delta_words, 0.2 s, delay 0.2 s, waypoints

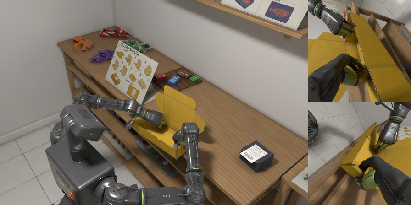R 154 1139 1088, 38 92 10, -67 19 72, 8, tips 16 38 122, 23 62 124, 6 61 124, -10 41 60, -22 40 54. L 24 1141 1270, 35 77 53, -85 2 53, 0, tips 17 -45 120, 25 -58 125, 4 -55 123, -10 -43 56, -22 -42 51. Base. Camera 2022, 0 61 79, 100 0 0

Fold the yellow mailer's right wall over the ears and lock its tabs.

R down 1 tipaway 1 tipleft 1 close 8t503524490i499489497m499486495r500501499l500501499 L left 1 down 8 away 3 tipleft 1t502473485i496514494m501514492r500500500l501501501 B500500500
